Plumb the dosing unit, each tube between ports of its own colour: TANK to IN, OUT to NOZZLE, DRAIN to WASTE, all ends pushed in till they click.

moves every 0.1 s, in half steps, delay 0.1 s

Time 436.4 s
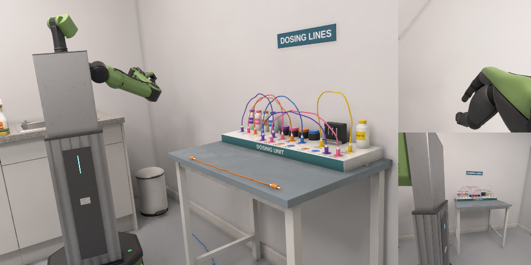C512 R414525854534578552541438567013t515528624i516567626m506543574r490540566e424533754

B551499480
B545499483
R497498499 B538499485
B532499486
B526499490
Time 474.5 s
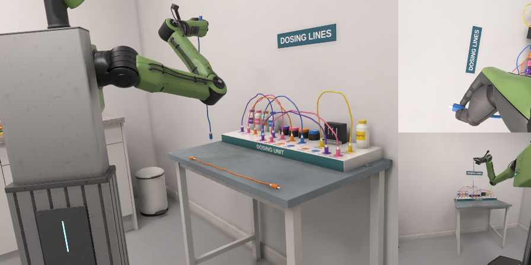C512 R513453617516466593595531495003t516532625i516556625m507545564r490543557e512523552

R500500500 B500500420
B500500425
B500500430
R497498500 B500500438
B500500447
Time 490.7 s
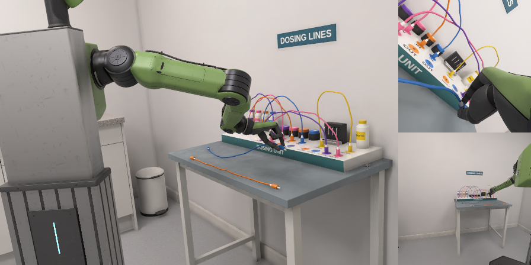C512 R573583566552585491584451525002t514536624i515560626m507545563r490543556e523520498

R548488509548532501500
R546486511548534501500
R544482511548534501500
R542478512548534501500t502509497
R542478512548536501500t502508498
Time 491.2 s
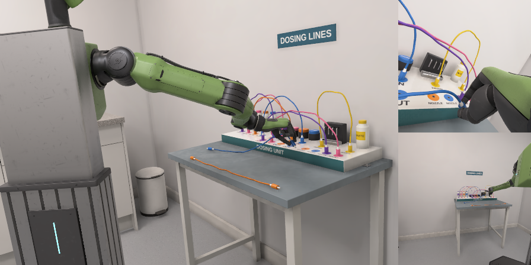C512 R584580570552585512585452478002t514536624i515560626m507545563r490543556e521528501

R541478511548536501500
R541482508547536499500t502508497
R544488505548534501500
R545496501548534501500t502508498
R547502497547534502500
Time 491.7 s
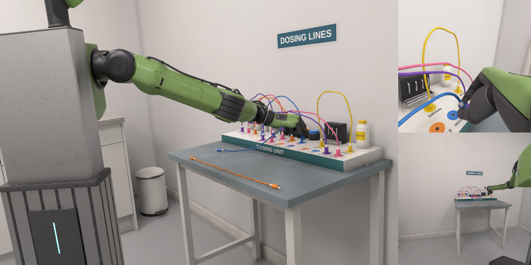C512 R596576573557576530571472435002t514536624i516560626m507545563r490543556e519534509

R545512495544532502500
R541522494540526504500
R534536498528512506500t502509497
R524544505514500509500
R513532504504496507500
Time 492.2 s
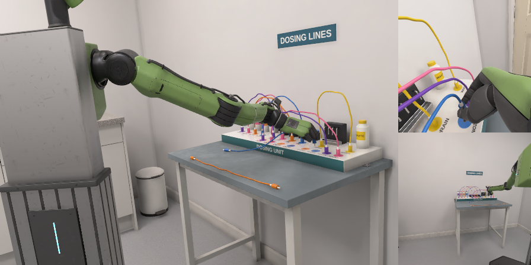C512 R606583573559569541559497420002t514536624i516560626m507545563r490543556e516538518

R503512503t502510497i502490497
Rt502509497i502491497m500500499
Rt502508498i501492498
hold
Rm500500501
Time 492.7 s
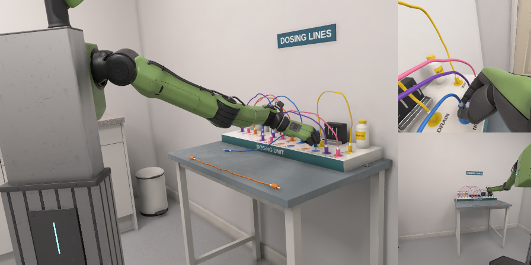C512 R606585573558570542560498420002t514536624i516560626m507545563r490543556e515539519

hold
hold
R500504500507508502500
R500506500513516504500
R500506500511514503500
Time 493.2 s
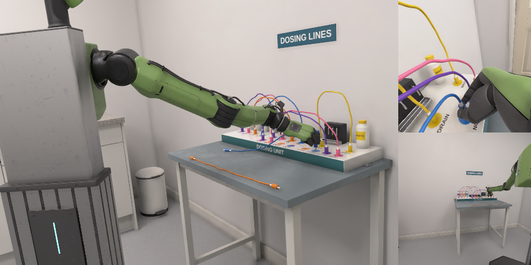C512 R607585573559569542556502417002t514536625i516560626m507545564r490543556e515539521

R500502500504506501500
R500502500
R500504500500498500500
R500508500500496500500
R500510500
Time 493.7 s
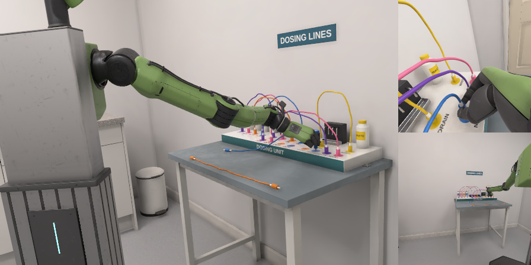C512 R607586573559569542555504416002t514536625i516560626m507545564r490543556e515539522

R499506499500498500500
Rt501510497i501491497
R500504500t501512496i502489496m500500499
Rt501513495i502488495
Rt501515495i502486495
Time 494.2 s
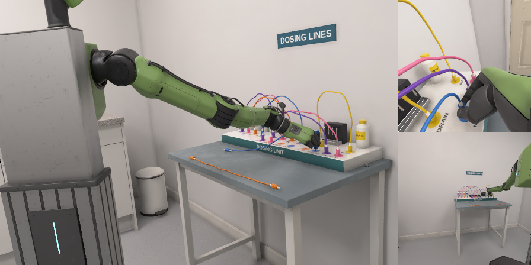C512 R607587573559568543555504417001t515536624i516560625m507545563r490543556e515539521

Rt502518494i503483494
R500506500t503526489i504475489
R499512501500496500500t504529487i505473487
R500516500i504472487
R500516497499496501500
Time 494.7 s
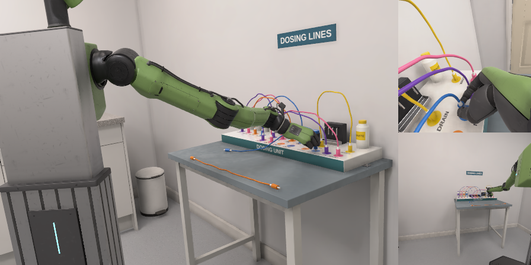C512 R606587573558568544557504418000t515537624i517559625m507545563r490543556e514540521

R499516499
hold
R500516500
R500514500
hold
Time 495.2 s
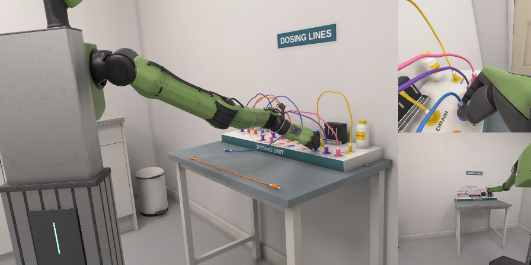C512 R607588573558568544558504418000t515537624i516559625m507545563r490543556e514540521

hold
R500508500t502519493i504481493
R500502500499500499500t501505499i501495499
R500500500t500499500i499501500
R501498499t500498500i498502500
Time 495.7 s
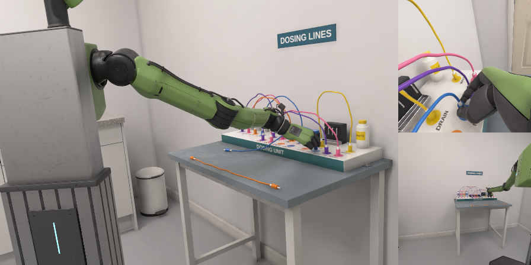C512 R607588573558568544558503419002t515535625i517560626m507545563r490543556e515540520

R499492499499504501500t500497499i499503499
R494486497499506501500t500495499i499504499m500500501r500500501
R493482498499508499500t500495500i499504500m500499505r500498505
R492484497499508499500i499502500m500499504r500497507
Rm500499507r500498507
